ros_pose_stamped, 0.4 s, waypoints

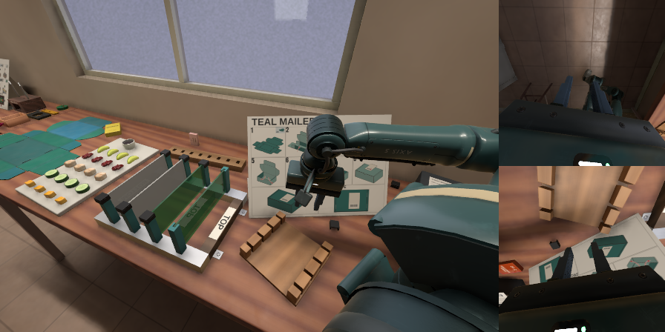R 301 -381 112, 12 -15 -98, 79 61 0, 35. L 342 417 217, 0 0 -100, 30 -95 0, 35. Base. Camera 99 -52 488, 65 -48 -59, -60 -80 0
right_pose: {position: {x: 0.3014, y: -0.3806, z: 0.1118}, orientation: {x: 0.439, y: 0.893, z: -0.044, w: 0.088}}
right_gripper: {position: 0.0346}
left_pose: {position: {x: 0.3420, y: 0.4174, z: 0.2174}, orientation: {x: -0.988, y: -0.152, z: 0.000, w: 0.001}}
left_gripper: {position: 0.0346}
base: {forward: 0.0000, left: 0.0000, turn_left: 0.000}

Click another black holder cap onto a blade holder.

right_pose: {position: {x: 0.2559, y: -0.4632, z: 0.0765}, orientation: {x: 0.426, y: 0.899, z: -0.046, w: 0.094}}
left_pose: {position: {x: 0.3421, y: 0.4174, z: 0.2173}, orientation: {x: -0.988, y: -0.152, z: 0.000, w: 0.002}}
base: {forward: -0.0001, left: 0.0000, turn_left: 0.000}
